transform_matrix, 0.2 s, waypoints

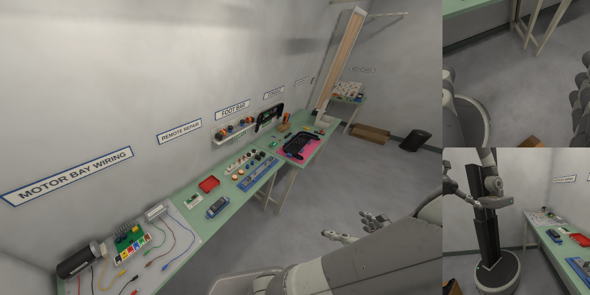R 239 -386 1139, 74 2 -67, 10 -99 7, 152, tips 0 -92 176, 30 90 178, 0 90 178, -30 90 178. Base. Camera 26 145 1741, 80 -10 -60, -12 -99 0
matrix: 0.666 0.097 0.740 0.239 0.117 -0.993 0.024 -0.386 0.737 0.070 -0.673 1.139; gripper: 0.152; thumb: 0.000 -0.092 0.176; index: 0.030 0.090 0.178; middle: 0.000 0.090 0.178; ring: -0.030 0.090 0.178
base: 0.000 0.000 0.000

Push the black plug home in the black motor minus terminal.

matrix: 0.667 0.097 0.739 0.240 0.117 -0.993 0.024 -0.386 0.736 0.071 -0.674 1.139
base: 0.009 0.000 0.093
